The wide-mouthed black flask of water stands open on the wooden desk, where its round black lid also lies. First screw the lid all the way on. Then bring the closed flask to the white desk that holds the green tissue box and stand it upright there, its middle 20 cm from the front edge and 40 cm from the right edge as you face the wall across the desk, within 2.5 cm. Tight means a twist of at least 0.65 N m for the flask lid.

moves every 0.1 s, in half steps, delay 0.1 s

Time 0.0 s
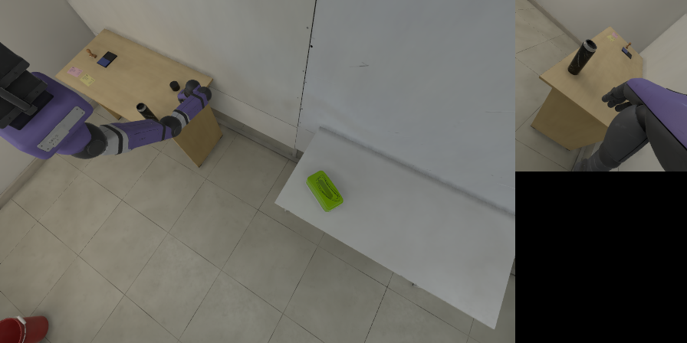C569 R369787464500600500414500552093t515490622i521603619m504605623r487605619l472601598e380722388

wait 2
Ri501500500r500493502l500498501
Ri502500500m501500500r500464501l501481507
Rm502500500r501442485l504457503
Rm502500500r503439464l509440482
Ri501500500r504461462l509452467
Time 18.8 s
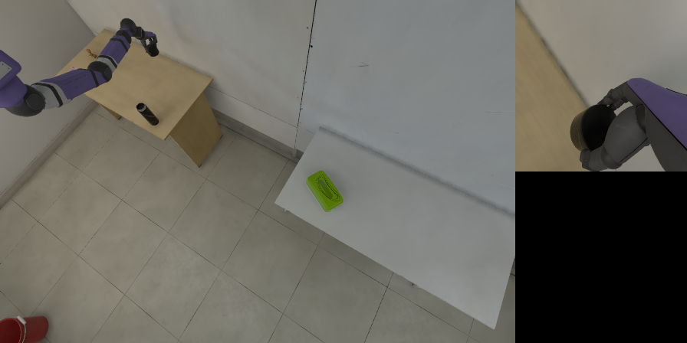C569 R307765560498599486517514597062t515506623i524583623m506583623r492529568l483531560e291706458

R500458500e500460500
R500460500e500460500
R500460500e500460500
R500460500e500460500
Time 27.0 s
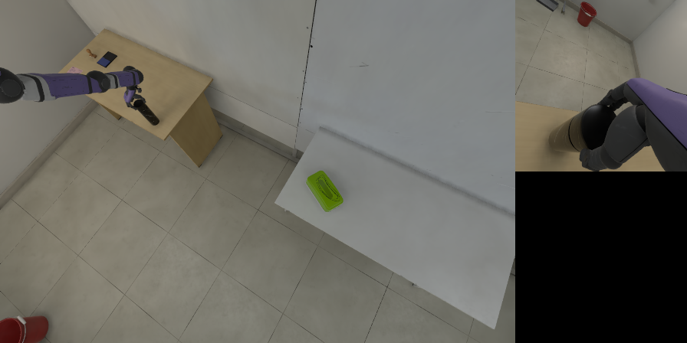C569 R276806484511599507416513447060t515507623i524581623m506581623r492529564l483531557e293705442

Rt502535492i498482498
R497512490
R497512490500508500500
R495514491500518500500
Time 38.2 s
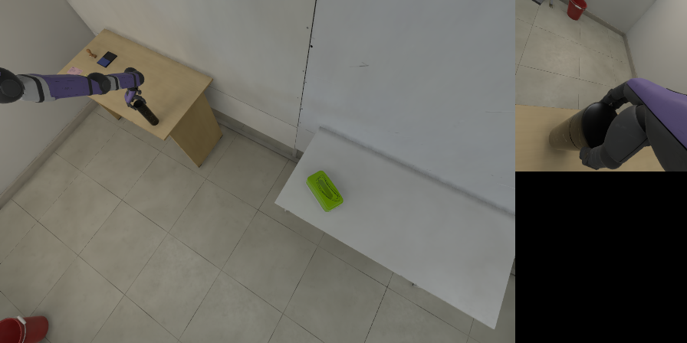C569 R276808485511599507412513455059t516508623i525583623m506582623r492529564l483531557e294706440

hold
hold
Rt500536491i498479498m500479494
R499512493t500538490i497477498m500478494
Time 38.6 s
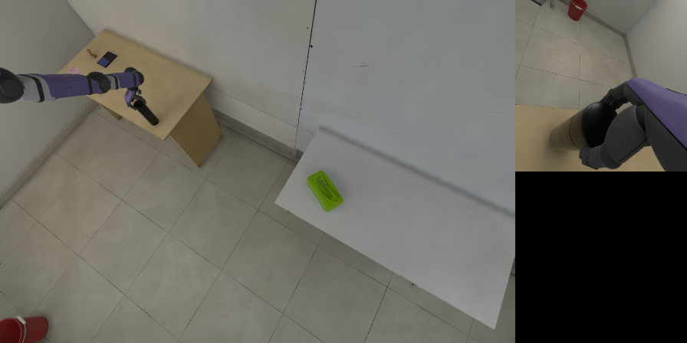C569 R276808485511599506412513455059t517508623i525583623m506582623r492529564l483531557e294705441

R500516490
R500516487t502539489
R502516486
hold
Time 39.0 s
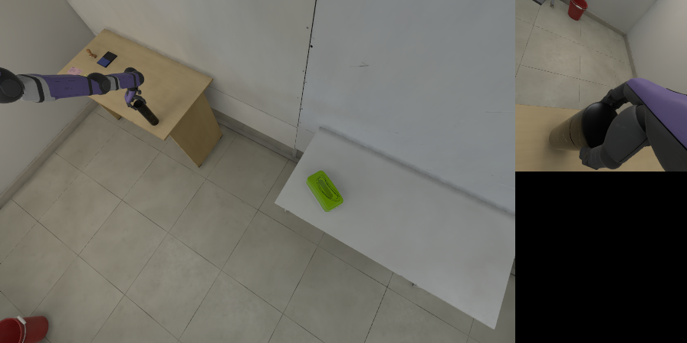C569 R276808485511599507412513455059t516508623i524583623m506582623r492529564l483531557e293706440

R500518484497504500500
R500518484497510500500
R499518486499518498500
R499520486499528498500
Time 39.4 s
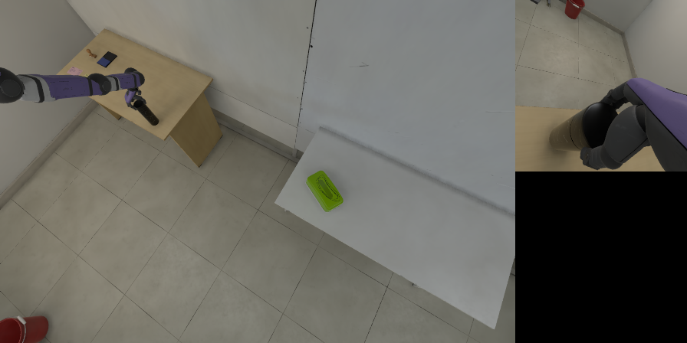C569 R276808484512599506410513458059t515509623i524583623m505582623r492529564l483531557e294707439

R499520486498536501500
R500518487498540501500
R500518487499540498500
R500520487499532498500
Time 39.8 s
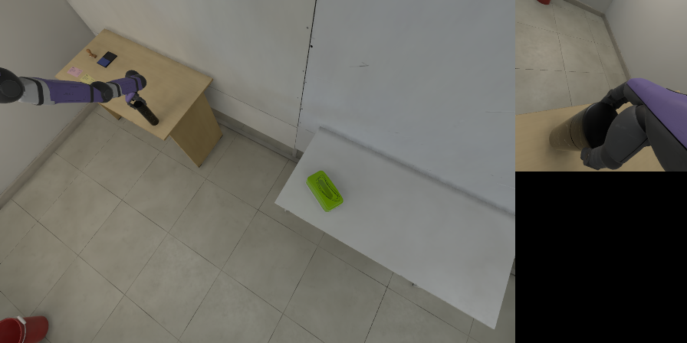C569 R276808485513599503403513481059t514509623i524583623m506582623r492529564l483531557e294712432

R500520487498522501500
R500520487498516501500
R499518486497514500500
R499518486497514500500
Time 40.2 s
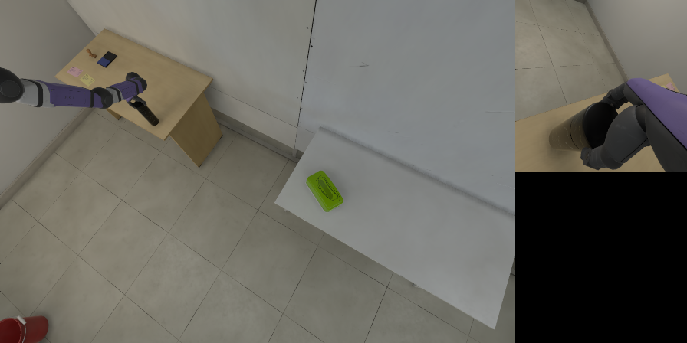C569 R276808485513599502401513496059t514509623i524583623m506582623r492529564l483531557e293716427

R500520487497516500500
R500520487497526500500
R500520487497536500500
R500520487497540500500
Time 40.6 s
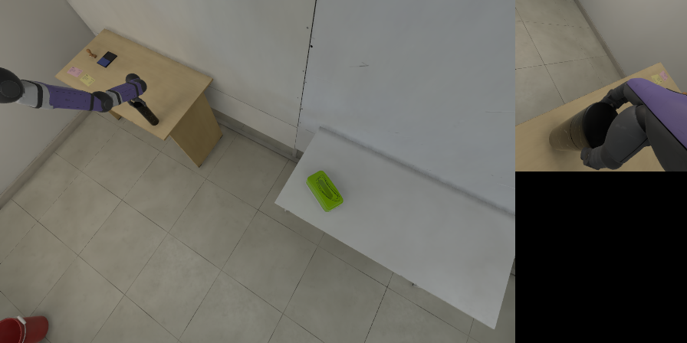C569 R276808485513599499401513510059t514509623i524583623m506582623r492529564l483531557e292718423

R500520487500542500500
R500522487500542500500
R500520487497540500500
R500520487497530500500
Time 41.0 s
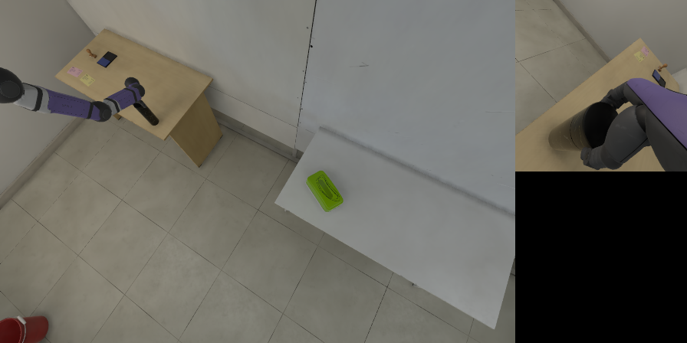C569 R276808485512599497408513538059t515509623i524583623m506582623r492529564l483531557e289723413

R500522487497520500500
R500522487497516500500
R500520487497516500500
R499520486497516500500
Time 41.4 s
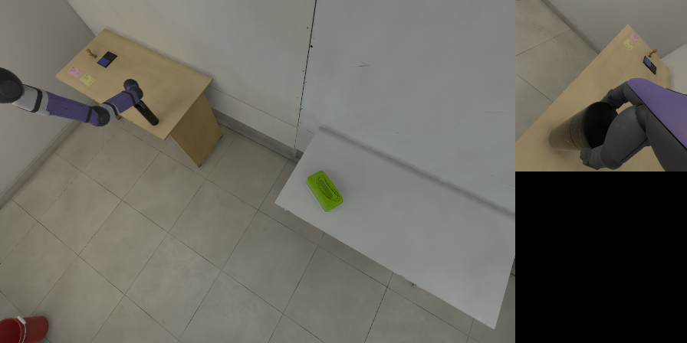C569 R276808485512599495414513550059t515509623i524583623m506582623r492529564l483531557e286725408

R500520487498514501500
R500522487498514501500
R500522487497514500500
R499522486497514500500
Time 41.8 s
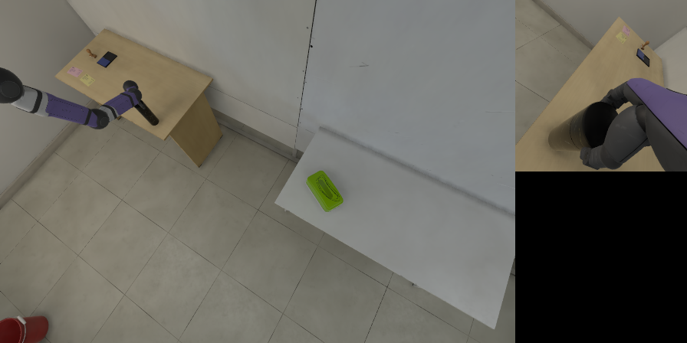C569 R276808485511599494420512558059t515509623i524583623m506582623r492529564l483531557e285726405

R499520486497516500500
R500520487497516500500
R500522487497516500500
R500522487497524500500
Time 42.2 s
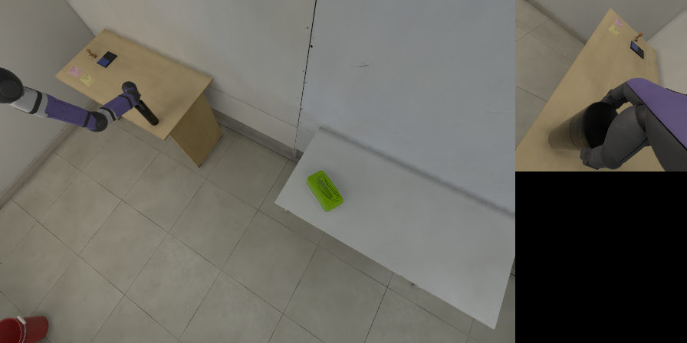C569 R276808485510599493426512566059t515509623i524583623m506582623r492529564l483531557e283727402

R500522487497534500500
R500522487498540501500
R500522487498542501500
R500522487497542500500
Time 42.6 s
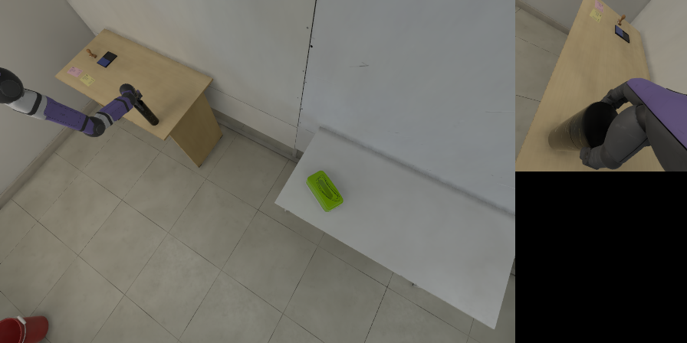C569 R276809485508599491443512581059t516509623i524583623m506582623r492529564l483531557e280728396

R500522487497542500500
R500522487498540501500
R500522487498540501500
R500524487497542500500
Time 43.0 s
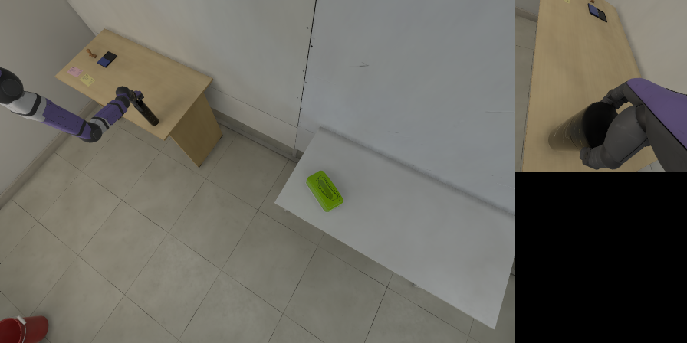C569 R277809485504599489468512594059t516508623i524583623m506581623r492529564l483531557e277729389

R500524487497542500500
R502522486498540501500
R502524486498540501500
R502524486497542500500
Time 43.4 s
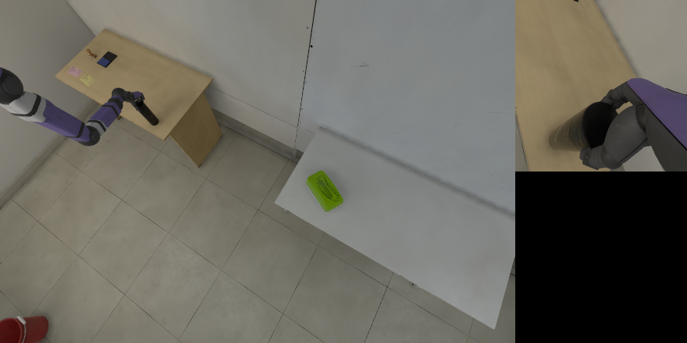C569 R277809485501599488496512599059t516508623i524582623m506581623r492529564l483531557e275730385

R502524486497542500500
R502524486497540500500
R502524486497540500500
R502524486497540500500
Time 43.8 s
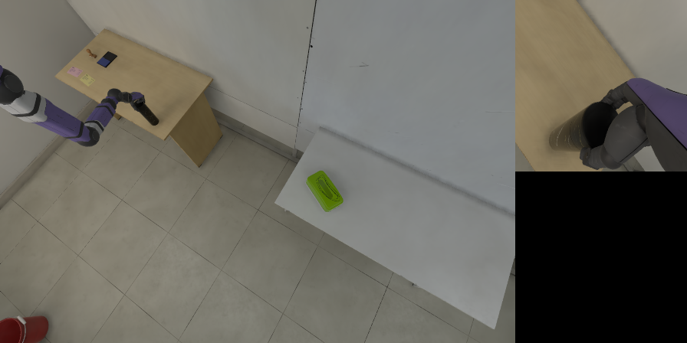C569 R277809485497599488524512596059t515508623i524582623m506581623r492529564l483531557e275730384

R502524486497542500500
R502524486497542500500
R502524486497540500500
R502524486497540500500
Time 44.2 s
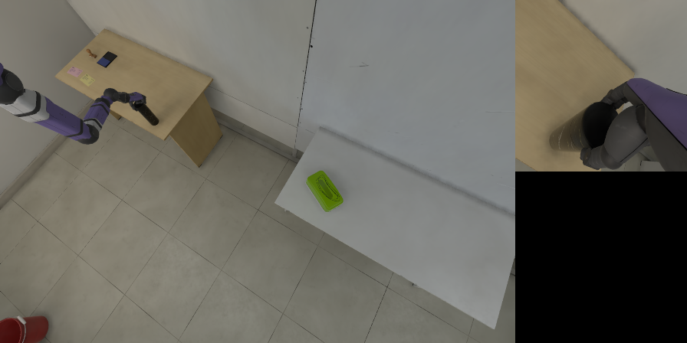C569 R277809485493599490551512585058t515508623i524582623m506581623r492529564l483531557e274730387

R502522486497540500500
R502522486497540500500
R502524486497542500500
R502524486497542500500
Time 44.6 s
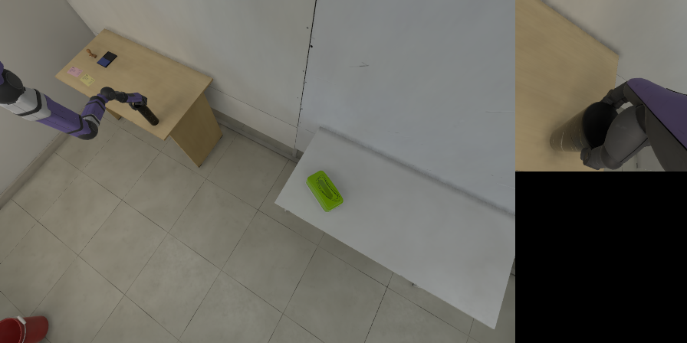C569 R277809485491599492573512568058t515508623i524582623m506581623r492529564l483531557e271729393

R502522486497540500500
R503522485497540500500
R503522485496540501500
R503522485496540501500
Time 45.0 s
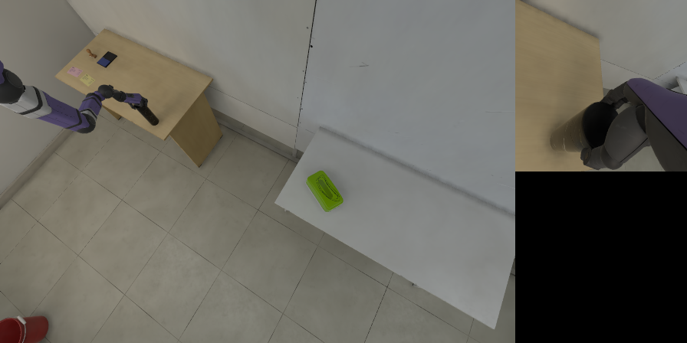C569 R277809485489599496589512544058t514508623i525582623m506581623r492529564l483531557e267727401

R503522485497540500500
R502522483497532500500
R502522483498522501500
R502522483497516502500
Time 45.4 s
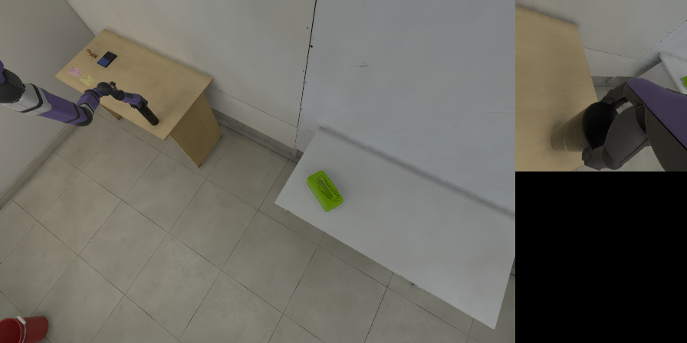C569 R277809485488599498597512522058t513509623i525582623m506582623r492529564l483531557e264725409

R502522483496514501500
R502522486497514500500
R502520486497516500500
R502522483497516502500
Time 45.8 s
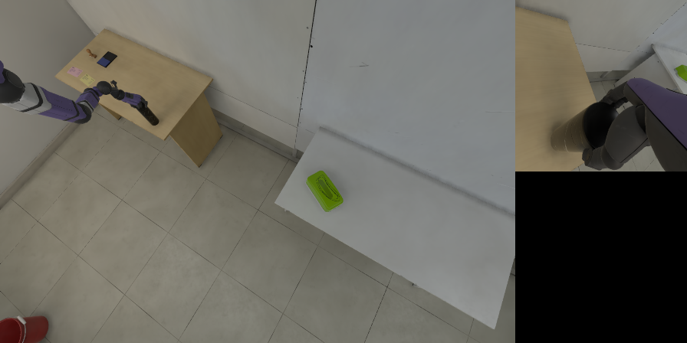C569 R277809485488599500598512513058t512509623i525582623m506582623r492529564l483531557e262723412

R500522484497516502500
R502520483497514500500
R502520486497514500500
R502522486498516501500
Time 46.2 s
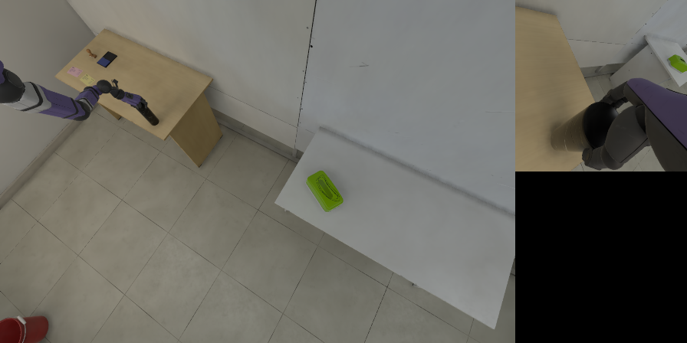C569 R277809484488599500599512504058t513509623i525582623m506582623r492529564l483531557e261722416

R502522486498518501500
R502520483498526501500
R502520483498534501500
R502520486497530500500
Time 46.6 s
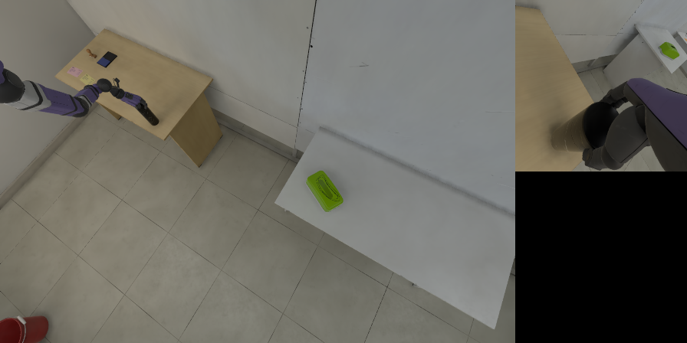C569 R277809484487599503599513489058t512509623i525582623m506582623r492529564l483531557e260720419

R502520486496520501500
R502520486497516502500
R502520486498516501500
R502520486498516501500
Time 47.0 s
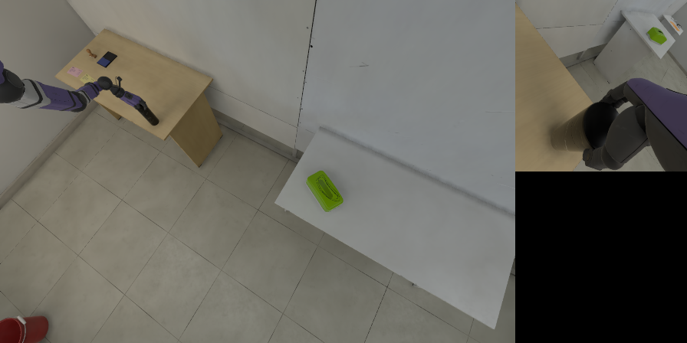C569 R277809484488599504596513475058t512509623i525582623m506582623r492529564l483531557e258717425

R502520486498516501500
R502520486498524501500
R500520484498534501500
R500500497500490500500
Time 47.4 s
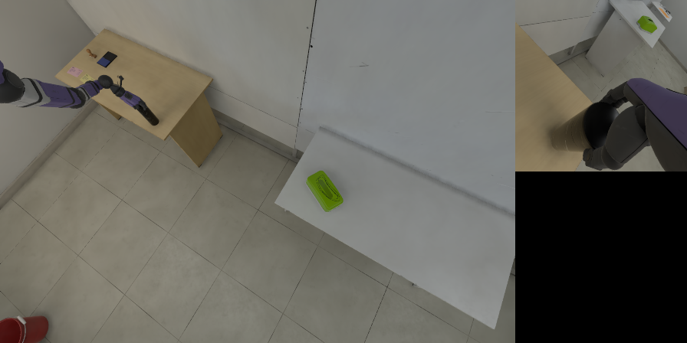C569 R277809484488599506592513462058t511509623i525582623m506582623r492529564l483531557e257715429

hold
Rt503539489
hold
R500504497500502500500
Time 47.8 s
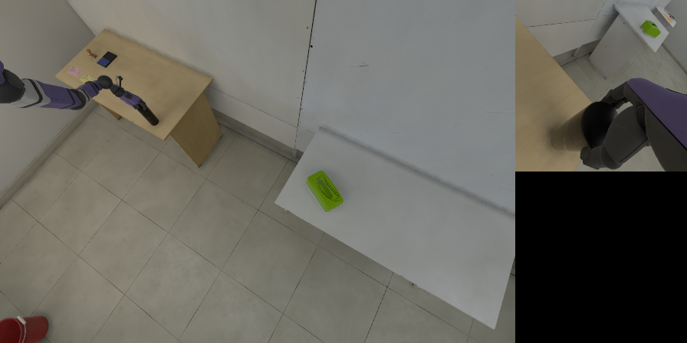C569 R277809484488599505594513469059t515509623i524583623m506582623r492529564l483531557e257716427

Rt501538490i498478497m500480495
Rt500519498i499490500m500490499r500500499
Rt501500500i500501500m500501500r500500501
Rt501498500i500502500m500502500r499500500
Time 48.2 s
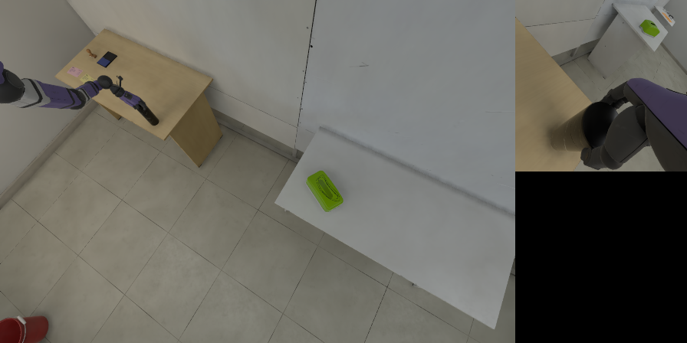C569 R277809484488599505594513468060t514508623i525583623m505582623r493529564l483531557e257715428

Rt501498500i500503500m500503500r500500499
Rt500497500i500503500m500503500r500500499
Rt500493499i500508499m500508500r500500503l500500503
Rt500487499i499515497m500516500r499501506l500500504
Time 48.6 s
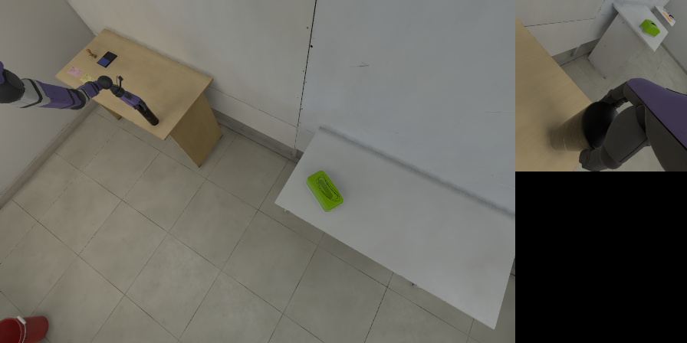C569 R277809484488599505594513468067t515504623i525587623m505586623r493529564l483531557e257715428

Rt500486499i499515496m501518500l500500509
hold
Rt500496500r500500506l500501507
Rr500500505l500501506
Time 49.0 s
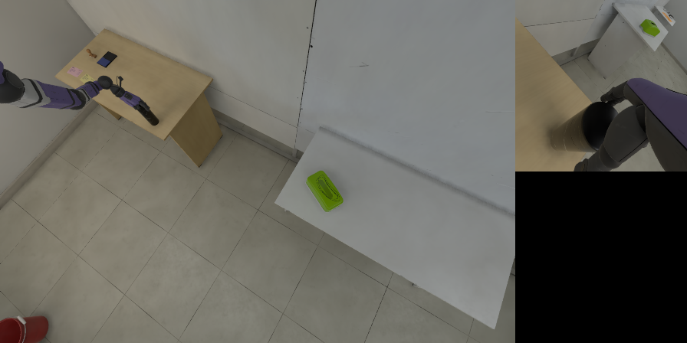C569 R277809484488599505594513468093t514490622i524603619m506604623r492530571l482531565e257715427

Rr500501504l500502505
Rr500501502l500501502
Rr499501502l500501502
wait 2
R500500500500494500500
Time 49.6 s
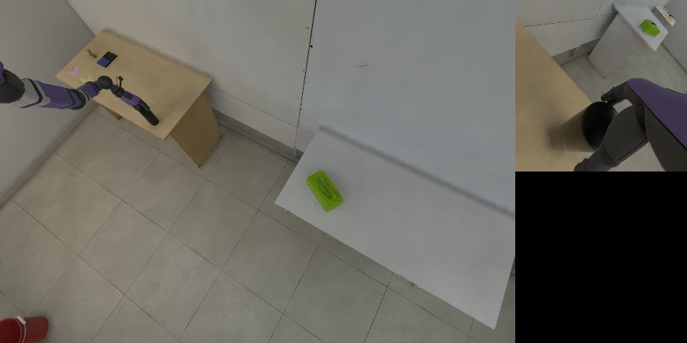C569 R277809484488599505594513468093t514490622i524603619m506605623r491531578l481532570e257715427

R498498501500488503500
R498492501500474503500
R499486506500458503500
R500482500498446501500
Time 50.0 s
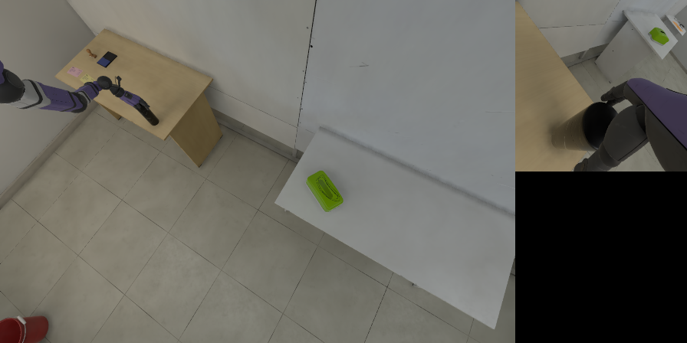C569 R277808484486599503597514482093t514490622i524603619m506605623r491531578l481532570e258717424

R502476499498440501500
R502474499500436500500
R503474500501434502500
R521474507507442502500
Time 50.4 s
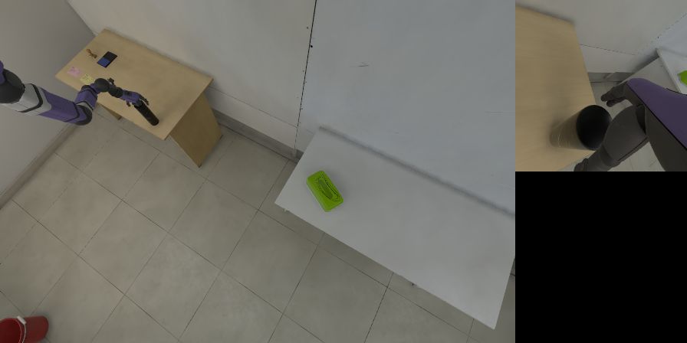C569 R277803484486599496595515526093t514490622i524603619m506605623r491531578l481532570e263724411

R545474513518456504500
R558476516527474509500
R559480510534492517500
R551478503536502523500
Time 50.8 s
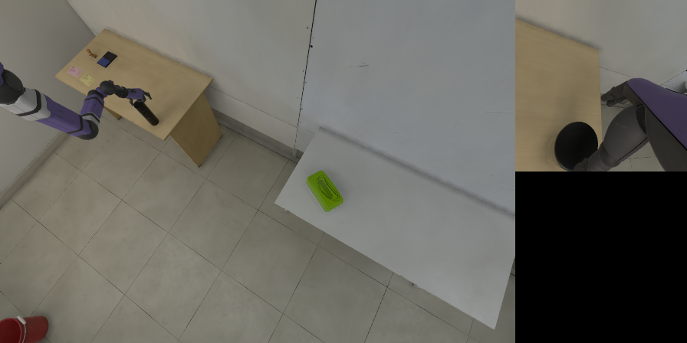C569 R286797487482598505584513553093t515490622i524603619m506605623r491531578l481532570e272729393

R537474489534506527500
R520466480532508528500
R505462471531508529500
R498462468533506533500
